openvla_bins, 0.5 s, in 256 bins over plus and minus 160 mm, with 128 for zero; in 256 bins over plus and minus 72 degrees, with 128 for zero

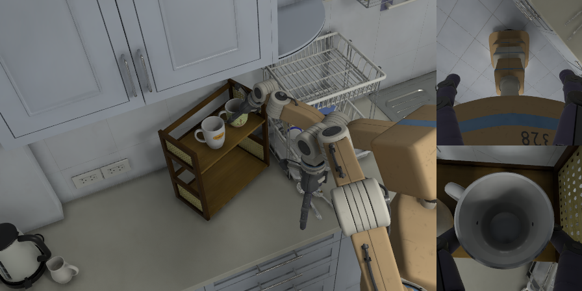R 76 -119 1795, -35 28 89, 68 -58 45, 71, tips 0 -49 146, 0 38 146. L 247 152 1256, 11 69 71, 40 -69 60, 126, tips 0 75 146, 0 -74 147. Camera 1445, -11 -69 -72

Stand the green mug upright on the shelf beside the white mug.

129 136 135 128 128 128 114 128 128 128 128 128 128 128 128 128 128 128 128 255 128 128 128 128 128 128
